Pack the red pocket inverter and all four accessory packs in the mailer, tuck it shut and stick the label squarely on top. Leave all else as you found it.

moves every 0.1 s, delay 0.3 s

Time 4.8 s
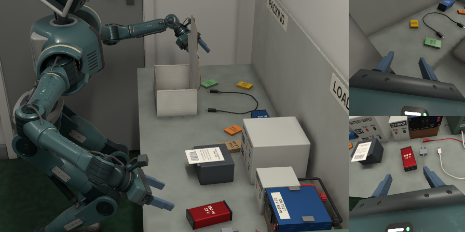C530 R505723529578558525531500405084e406685565 L537732796567555451433516427068e427719822

hold
hold
hold
hold
hold
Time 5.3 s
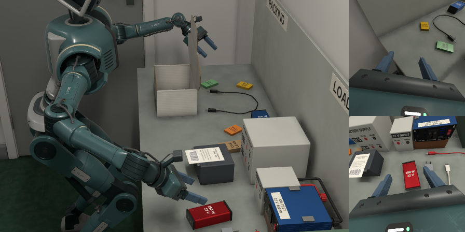C530 R518722533577558527534500406084e418685566 L543732800569555453436516425068e432719823

hold
R506510501500500500495
R513522502
R520533504500500500494
R523538505500500500495
R519537504500500500495
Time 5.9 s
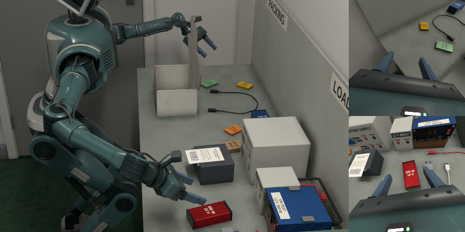C530 R519725533577558527534500406079e420685565 L542732800569555453436516425068e432719823

R513531502500500500495
R508525502500500500496
R506519502
R503510501
R501503500
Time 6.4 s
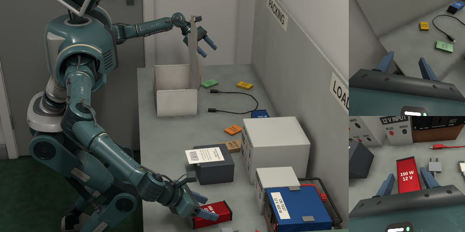C530 R529743535577557528534500406067e435685567 L543732800569555453436516425068e432719823

hold
R500500500500500500495
hold
R500500500500500500495
hold
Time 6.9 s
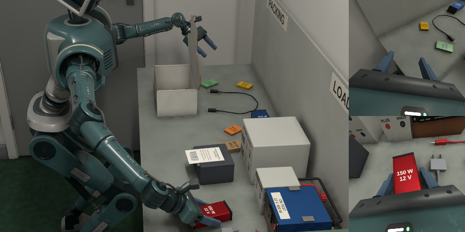C530 R530747536577557528534500406063e437685567 L543732800569555453436516425068e432719823

R500500500500500500495
hold
hold
hold
R499498499
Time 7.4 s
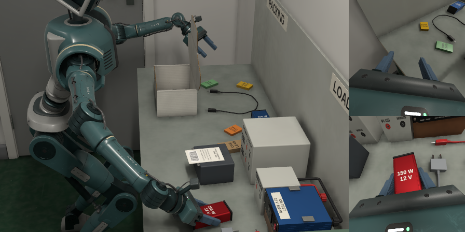C530 R530747536577557528534500406058e437685567 L543732800569555453436516425068e432719823

R497488499
R494476498
R493470497
R493473498
R496483499
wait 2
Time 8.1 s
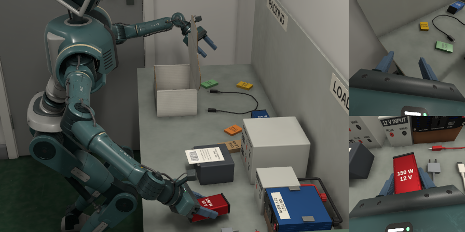C530 R527737535577558528534500406058e429684566 L543732800569555453436516425068e432719823

hold
R499494511500498500500
R497489524500495500500
R494482537500492499500
R491478546501490499500
R489477551501489500500
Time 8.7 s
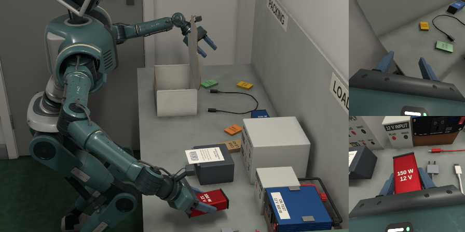C530 R527734538576558529536500407058e425684566 L543732800569555453436516425068e432719823

R488478551500489500500
R488480552500489500500
R488481552500489501500
R487483553500489501500e488500502
R487484553500489501500e489502502
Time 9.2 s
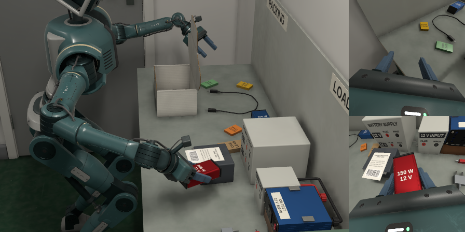C530 R521723562570557542552499415058e412684566 L543732800569555453436516425068e432719823

R487485554500488501500e494501501
R488486554499488502500e498498500
R488489554499488502500e502499500
R489490554499488501500
R490491554499489501500
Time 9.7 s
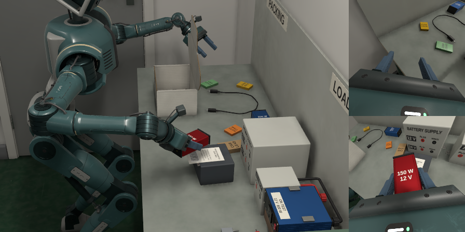C530 R514715591559559555568500427058e407683567 L543732800569555453436516425068e432719823

R490492555499489502500
R490493555499488501500
R491495554499488501500
R492496555499488501500
R493497555498489501500
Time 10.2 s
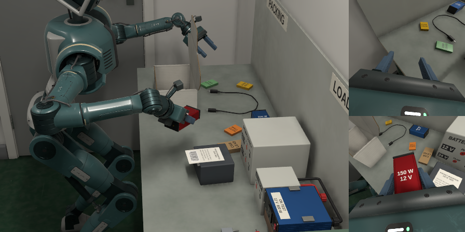C530 R509710620544563564582500443058e413682566 L543732800569555453436516425068e432718823

R494497555499489500500
R495498555499489500500
R495499555499489501500
R495500555499489501500
R496501555500489500500e553498516 Le500500501
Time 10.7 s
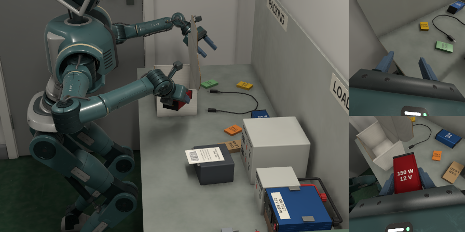C530 R505709647531565569592500460058e427681566 L543732800569555453436516425068e432718823

R497501554500489500500e553495521
R498500554500490500500
R498501554500490500500
R499502554500490499500
R500503554500490499500
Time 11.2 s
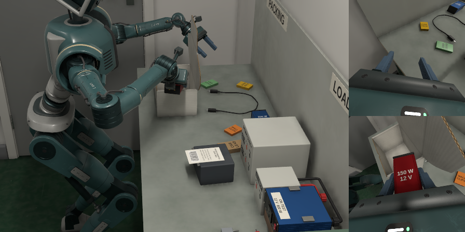C530 R503709679513567573598500482058e461680576 L543732800569555453436516425068e432718823

R500503553500490500500e542497542
R500503550499490500500e537498544
R501503540499492499500e527498537
R502502528499494500500
R502500513500497500500
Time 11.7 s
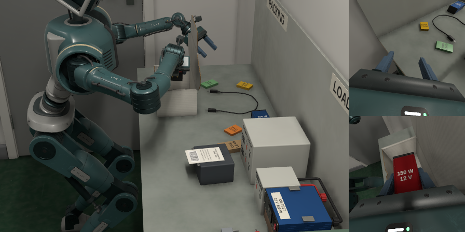C530 R502711709499568574600500501058e485679598 L543732800569555453436516425068e432718823

hold
hold
hold
R500511502499500500500
R499524504498500500500
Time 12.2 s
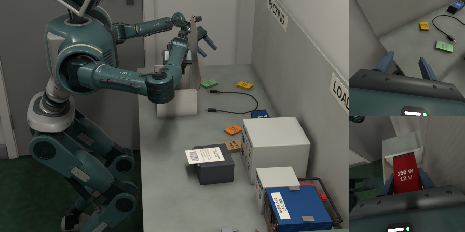C530 R502712719494568573600500508058e490679605 L543732800569555453436516425068e432718823

R498537507496500499500
R498545507495500499500
R498547508495500500500
R498545507495500500500e506514514
R498537505e504511511
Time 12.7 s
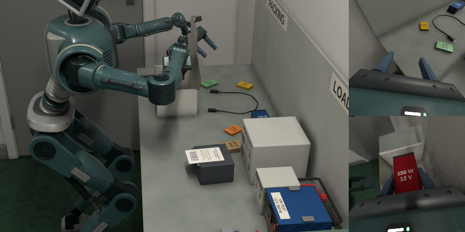C530 R501724721494571570600500508058e492684609 L543732800569555453436516425068e432718823

R498529502e502509507
R500521500e500510503
R500517499499500500514
R499512498
hold
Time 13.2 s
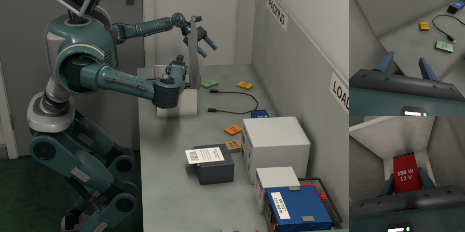C530 R501744724495575566600500508058e494690614 L543732800569555453436516425068e432718823

R500501500
hold
R500501500500500500500
hold
hold
R500488499
